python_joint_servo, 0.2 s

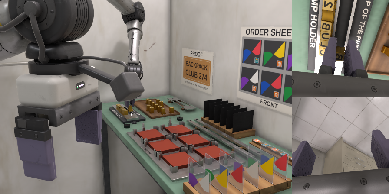R joints 5 47 4 105 50 -108 9, 410 -485 1169, 0 0 -100, 0 -100 0, 94. L joints 7 74 -84 114 29 -60 20, 84 448 952, -23 25 -94, 73 68 0, 16. Torso joints 649. Base. Camera 626 -766 1326, -34 91 -25, 94 35 -2
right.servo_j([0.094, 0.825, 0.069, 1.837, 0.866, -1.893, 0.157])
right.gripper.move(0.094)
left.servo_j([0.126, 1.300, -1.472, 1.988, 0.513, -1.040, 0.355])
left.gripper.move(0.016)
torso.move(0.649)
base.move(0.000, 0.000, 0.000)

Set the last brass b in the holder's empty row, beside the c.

left.servo_j([0.125, 1.285, -1.471, 1.969, 0.513, -1.036, 0.351])
left.gripper.move(0.000)
